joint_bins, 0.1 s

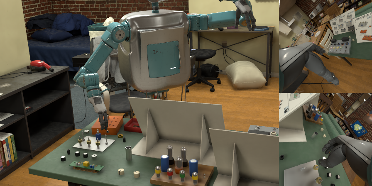R joints -5 41 20 106 42 -69 4, 414 -480 127, 0 1 -100, 99 -13 0, 30, tips 15 24 124, 24 69 125, 6 69 125. L joints 94 66 -46 119 82 -105 47, 415 315 493, 0 0 -100, -100 0 0, 96, tips 15 12 123, 21 -106 124, 4 -106 125. Torso joints 389. Base. Camera 1996 -953 807, -88 37 -31, 41 91 -6

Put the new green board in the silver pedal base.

146 128 122 110 115 127 140 81 128 128 128 128 128 128 128 128 128 128 128 128 128 128 128 128 255 128 128 128 128 128 128 128 128 128 128 128 128 128
